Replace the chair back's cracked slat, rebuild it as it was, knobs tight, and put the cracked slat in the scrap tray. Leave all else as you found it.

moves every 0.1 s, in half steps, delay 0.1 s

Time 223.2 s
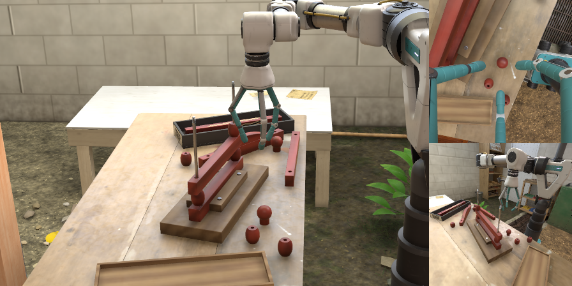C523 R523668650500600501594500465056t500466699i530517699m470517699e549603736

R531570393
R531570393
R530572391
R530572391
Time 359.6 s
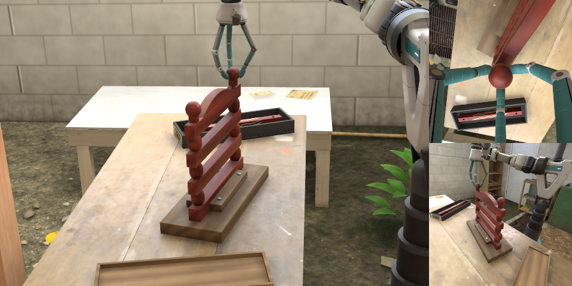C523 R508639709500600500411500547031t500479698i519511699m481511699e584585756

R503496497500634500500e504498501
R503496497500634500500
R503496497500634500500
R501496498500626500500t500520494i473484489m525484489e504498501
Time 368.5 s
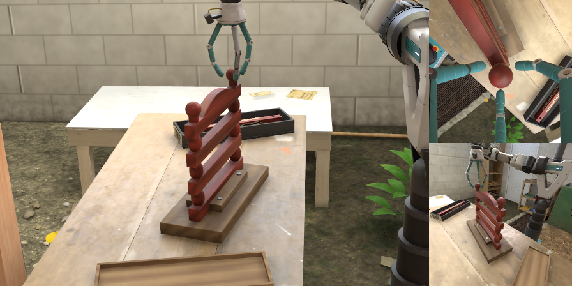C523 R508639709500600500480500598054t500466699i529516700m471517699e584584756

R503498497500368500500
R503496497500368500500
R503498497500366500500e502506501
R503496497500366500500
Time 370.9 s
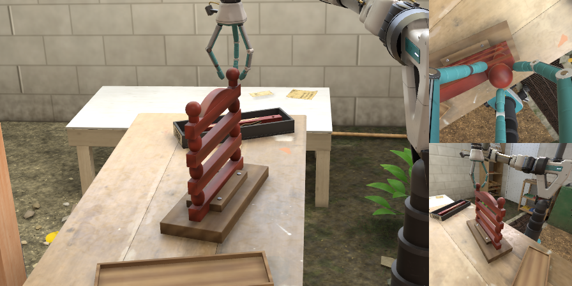C523 R508639709500600500594500533043t500471700i523514700m475514699e583587756

Rt500504499i495497499m504498499
Rt500513495i482489492m517490493
R503498497t500523490i469481485m530483486
Rt500526490i466479484m533481485
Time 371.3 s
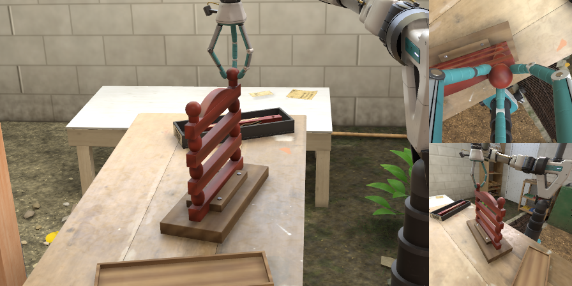C523 R508639709500600500593500536032t500478699i519512699m480511699e583587756

hold
Rm533482486
hold
R504494495
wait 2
R504494495500546500500t500526491i465478483m535481484
R503494497500590500500t500530488i460476479m539479480
R503494497502622501500t500529489i461478480m536479482e506500502
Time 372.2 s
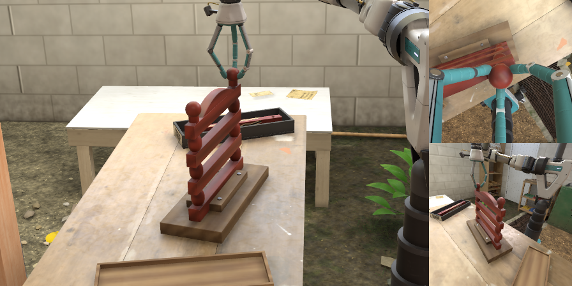C523 R508639709500600500594500535031t500478698i519511699m481511699e583587756

R503494497502630501500t500524492i465481484m530481486
R503494497500634503500
R503494497499634502500i465482484e510498503
R503494497499634502500
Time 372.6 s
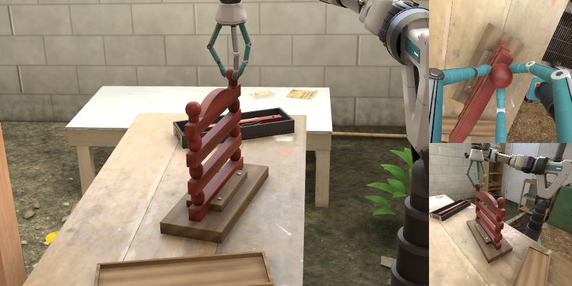C523 R508639709500600500590500455031t500478698i519510699m482511698e583587756

R503494497500634500500
R503494497500634500500
R503494497500632500500e504498501
R503494497500632500500
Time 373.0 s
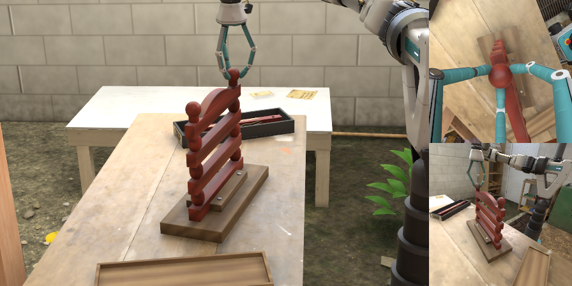C523 R508639709500600500538500408031t500478698i519511699m482511698e584587756

R504494495500634500500
R504494495500634500500e504498501
R503494497500634500500
R503494497500632500500t500528490i462479481m536479482
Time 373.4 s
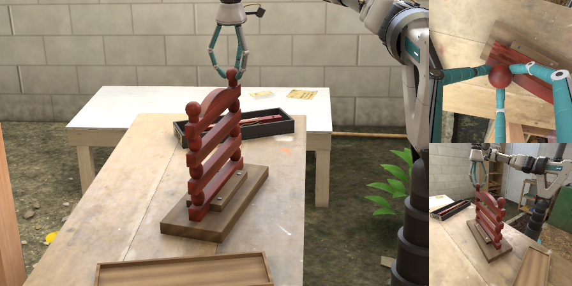C523 R508639709500600500450500414031t500478698i519511699m481511699e584586756

R503494497500632500500t500526491i464480483m534480484e503494500
R504494495500634500500t500524492i466481484m532481486
R504494495500634500500
R504494495500634500500
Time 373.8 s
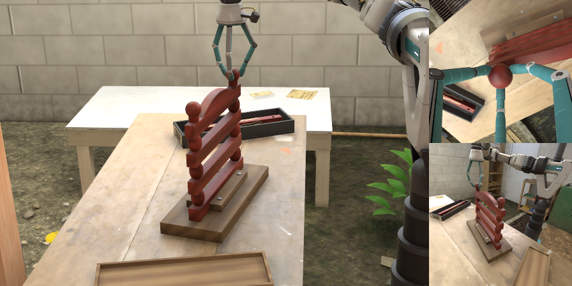C523 R508639709500600500403500477031t500478698i519511699m481511699e584585756

R503494497500634500500t500528490i461479481m536478482e503496500
R503494497500634500500t500531488i457476477m541476478
R503494497500632500500t500530489i458477479m539477480
R503494497500632500500t500524492i466481484m532481485
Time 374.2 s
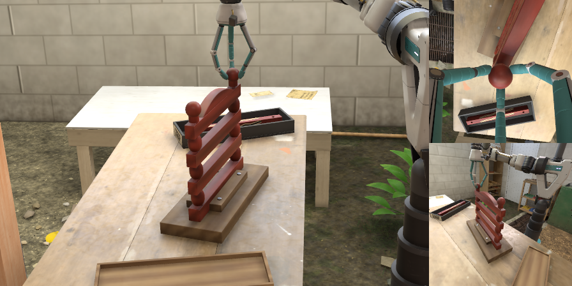C523 R508640709500600500412500547030t500478698i519511699m481511699e584584756

R503494497500634500500e504498501
R503494497500634500500
R503494497500626500500t500518494i474486489m524485490
R503494497500588500500t500506498i491495497m508495497
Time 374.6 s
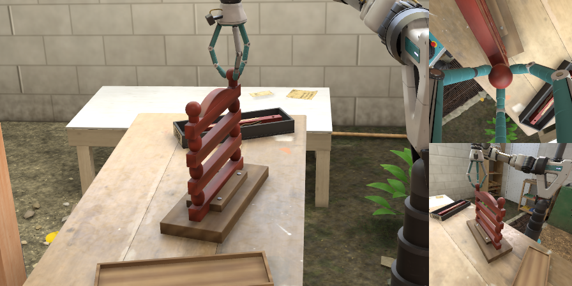C523 R508640709500600500473500596031t500478698i519511699m481511699e585584756

R503494497500548500500t500499500i501500500m499500500
Rt500499500i501501500m499500500
Rt500498500i501501500m499500500
Rt500498500i501501500m499500500
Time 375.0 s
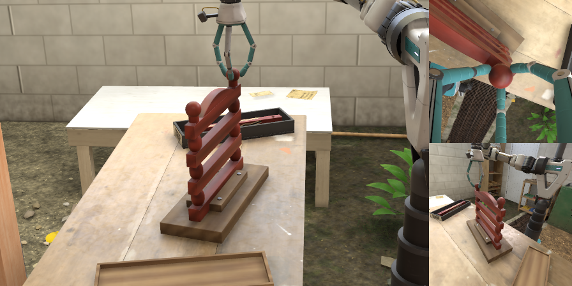C523 R508639709500600500523500597035t500476698i521512699m480513699e584584756

Rt500494500i505503500m495503500
Rt500493501i507504500m492504500
Rt500494501
hold
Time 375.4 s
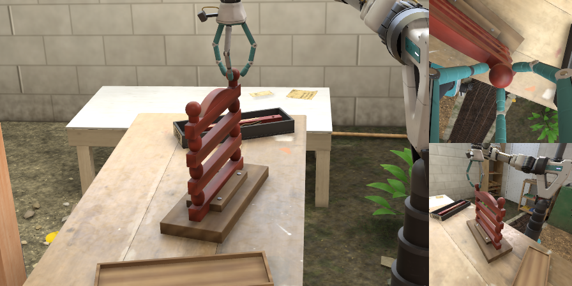C523 R508639709500600500523500597046t500470698i526515700m475515699e584584756

R504500498t500498500
Rt500499500
hold
R501498498
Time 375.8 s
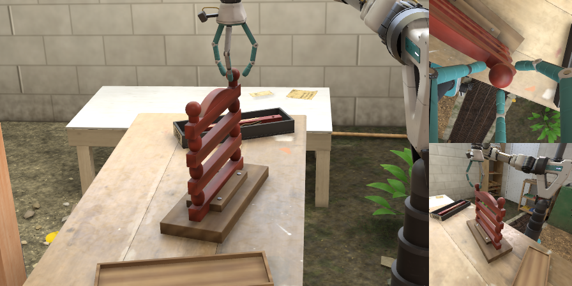C523 R508639709500600500523500597054t500467699i529517700m471517699e585584756

hold
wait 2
R503496497500454500500e504498501
R503496497500410500500
R504496495500378500500
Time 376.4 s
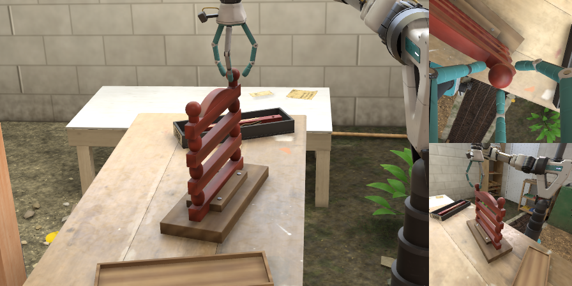C523 R508640709500600500522500598054t500467699i529517700m471517699e585584756

R504498495500370500500
R504498495500368500500e503508503
R501496496500368500500
R501496496500368500500
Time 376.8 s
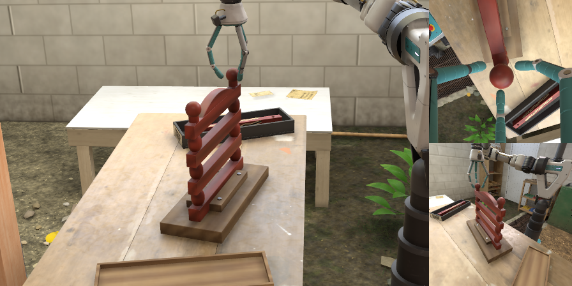C523 R508640708500600500444500583054t500467699i529517700m471517699e584584756

R501498496500368500500e502504501
R503498497500368500500
R503496497500368500500
R503496497500368500500
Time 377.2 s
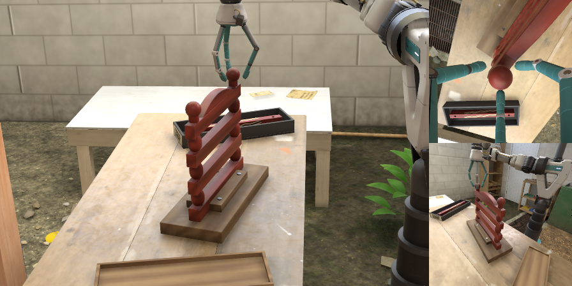C523 R508640708500600500401500516054t500467699i529517700m471517699e584585756

R503498497500370500500e506502502
R503498497500370500500
R503496497500368500500
R503496497500368500500
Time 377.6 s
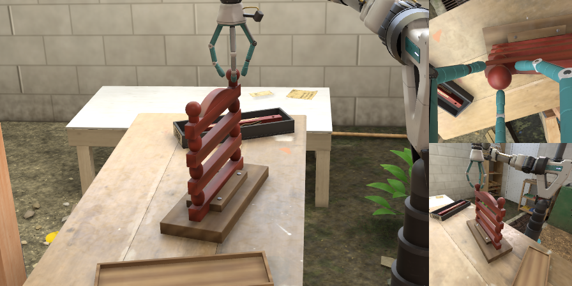C523 R508639708500600500420500440054t500467699i529517700m471517699e584585756

R501498498500368500500
R501498498500368500500e502506501
R503498497500368500500
R503496497502368501500
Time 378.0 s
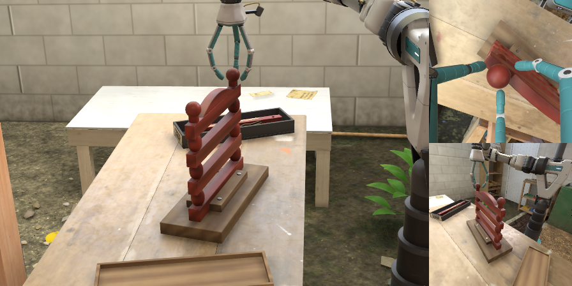C523 R508639708500600500488500401054t500467699i529517700m471517699e584586756

R503496497502368501500e502506501
R501496498500368500500
R501498498500368500500
R503498497500368500500e506502502
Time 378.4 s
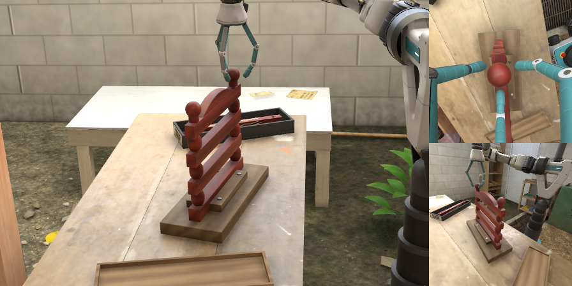C523 R508639708500600500564500423054t500467699i529517700m471517699e583587756

R503498497500368500500
R503496497500368500500
R503498497500376500500t500502500i497498500m502499500
R501498498500412500500t500507500i493496500m507496500
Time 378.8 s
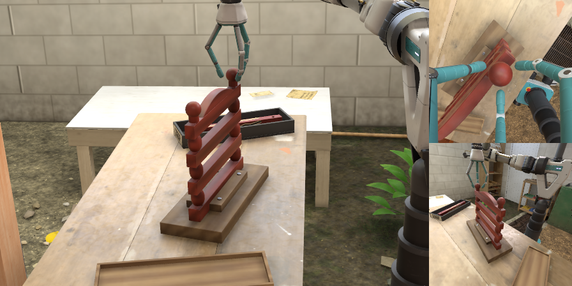C523 R508639708500600500599500483054t500467699i529517700m471517699e583587756

R501496498500454500500t500511500i489494500m510494500
Rt500511500i489494500m510494500
R503496497t500501500i499499499m500500501
Rt500509497i486491494m511494496
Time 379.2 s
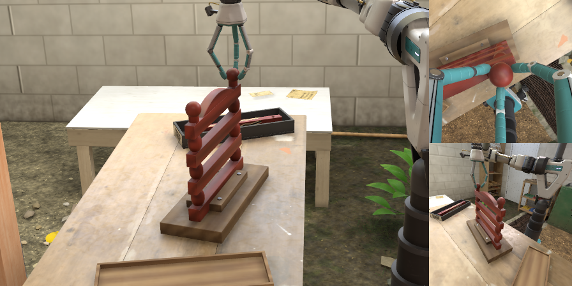C523 R508639708501600500595500532035t500476699i521513700m481511699e583588756

Rt500519493i473483488m524486490
Rt500520493i472483489m524486490
R503496497500506503500t500525491i466480485m529483487
R503496497502542501500t500524491
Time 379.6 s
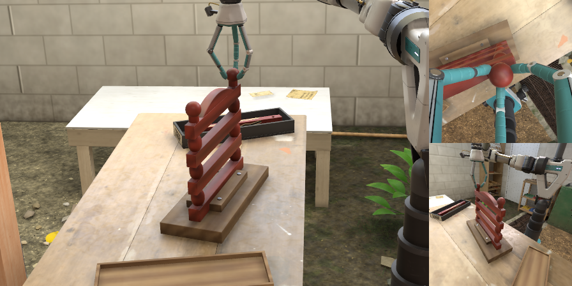C523 R508640708501600500595499531031t500478698i520512699m483510698e583588756

R501496496500582500500e503494500
R500496497500612500500
R500496497500622500500i466480485
R500496497502624501500
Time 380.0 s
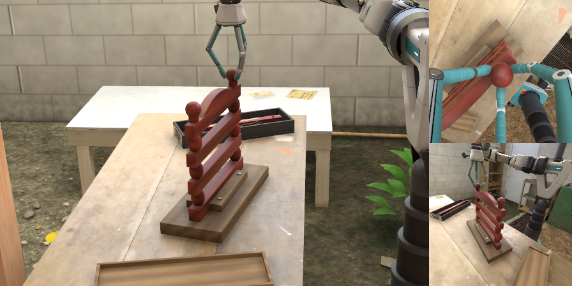C523 R508640708500600500600500492031t500478698i520512699m483510698e583587756

R500496497502626501500
R501496498502626501500e509494502
R500496500499626502500
R500496500499624502500
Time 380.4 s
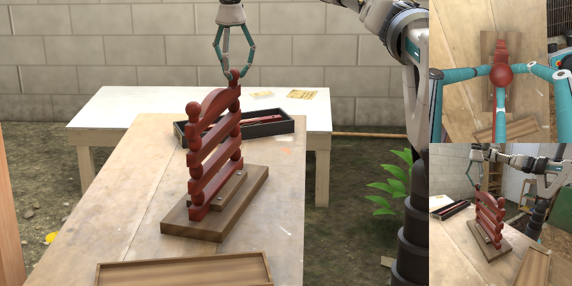C523 R508640708500600500559500419031t500478698i520512699m483510698e583587756

R502496501500624500500
R503496500500624500500
R503496500500626500500e504498501
R503496500502626501500
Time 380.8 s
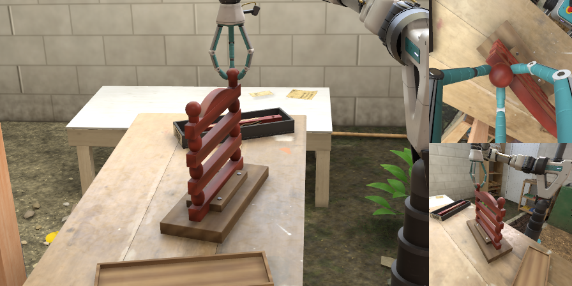C523 R508640709500600500487500401031t500478698i520512699m483510698e583586756

R503496500502626501500
R503496500500624500500
R504496501500624500500e504500501
R506496500500624500500
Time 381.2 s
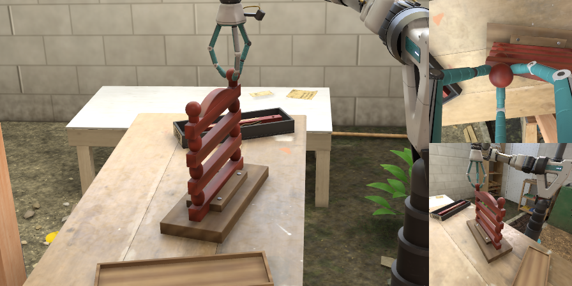C523 R508640709500600500422500437031t500478698i520512699m483510698e584586757

R504496498500626500500
R504496498500626500500t500527490i462476481m533480484e504498501
R505496497500626500500t500523492i466479485m528483487
R505496497500624500500
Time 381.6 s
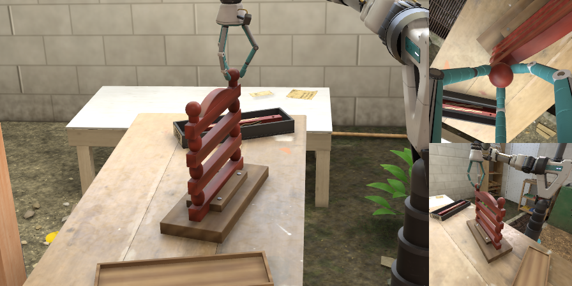C523 R508640709500600500400500509031t500478698i520512699m483510698e585586757

R505496497500622500500e509496502
R505496497500612500500t500525491i463479483m529480486
R504494495500596500500t500520493i468485487m523483489
R502494494500562500500t500507498i487497497m506493498
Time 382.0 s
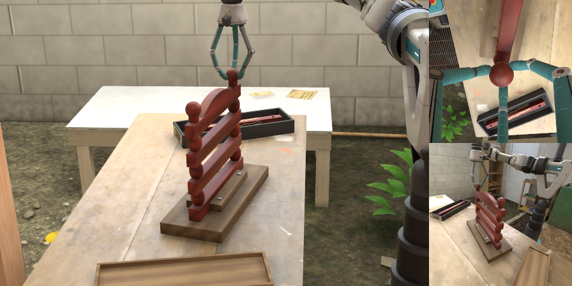C523 R509640709500600500431500572031t500478698i524507699m487514697e585585757

R502496494500532500500t500499500i498504500m496498500
R501496496500512500500t500499500i498505500
Rt500499500i499505500m496497500
Rt500498500i500503500m498498500
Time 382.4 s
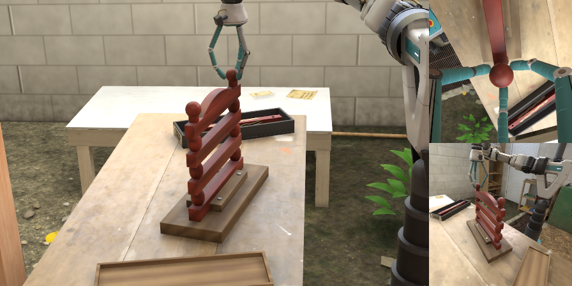C523 R509640709500600500447500585036t500476698i525511699m483515698e585584757

Rt500497500i502502500m497500500
Rt500497500
R503496497500498500500t500499500m496501500
R503496497500484500500t500499501i501501500m496501501
R501496498500472500500i497500500m499498501
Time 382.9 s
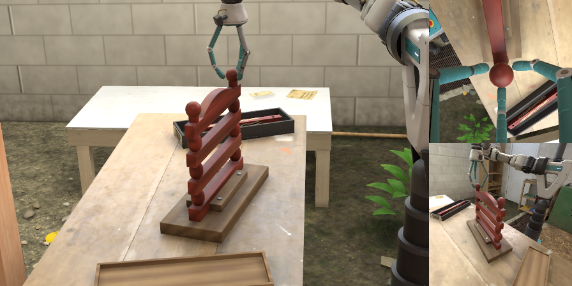C523 R509640709500600500447500585042t500473698i526513699m479515698e585584757

R501498498500474500500t500505501i492497500m506495501
R503498500500484500500t500510501i489495500m509494501
Rt500510500i500501500m504497500
Rt500505498i490495497m508495497
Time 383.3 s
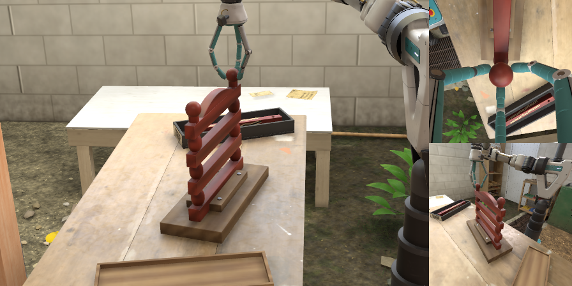C523 R509639709500600500436500576034t500477700i522513700m481511700e585585757

R503498497t500519492i471483488m527484488
Rt500526489i462477482m535480483
Ri463478483m533482484
Rt500525491m533483485
Rt500524491i465477484m533484485
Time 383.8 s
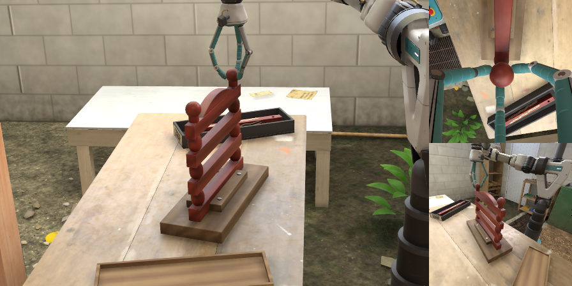C523 R509640709500600500435500576031t500479698i521513699m483509699e585585757

hold
R501492496
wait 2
R501492496500516500500t500530489i458472479m541481480
R501494496500532500500t500533486i454470475m545479476
R501494496500546500500t500535485i452469473m546477474
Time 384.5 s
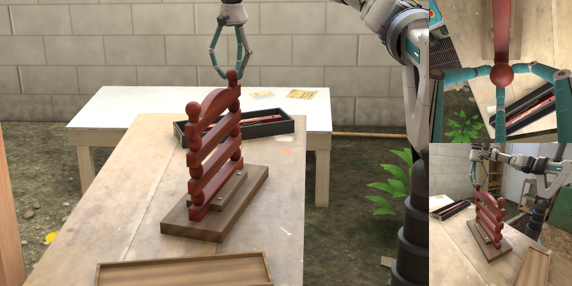C523 R509640709500600500437500578031t500479698i521513699m483510699e585585757

R501492496500552500500i450470473m545476475
R500492494500552500500i449473474m542475476
R498492493502548501500i447477474m539473477e503494500
R497492492502532501500i444480473m535471478
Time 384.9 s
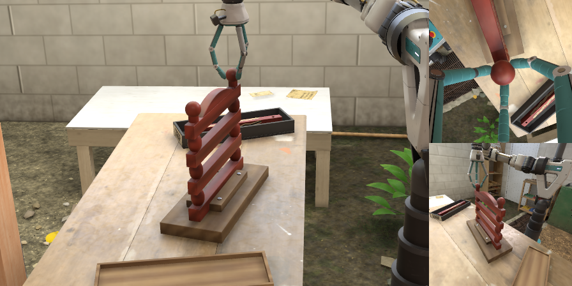C523 R510640709500600500465500594031t500480698i528507699m491514698e585585757

Ri442482473m532468478
Rt501532487i440483473m530466478
R497492497500504500500t501533486i441483471m534464476
Rt501533487m536462475
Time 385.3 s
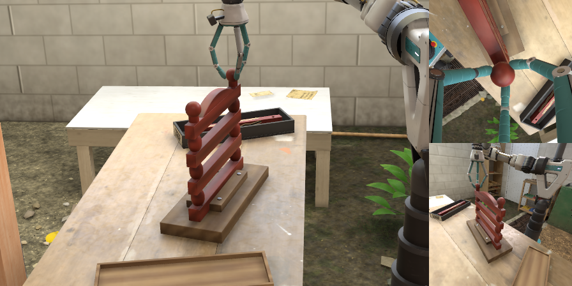C523 R509640709500600500474500597031t500480697i525507699m489516698e585584756

Rt501525491i458482481m531476483
Rt500509497i484496496m510490496
Rt500499500i500501500m499500500
Rt500499500i501501500m499500500
Rt500499500i502502500m499500500
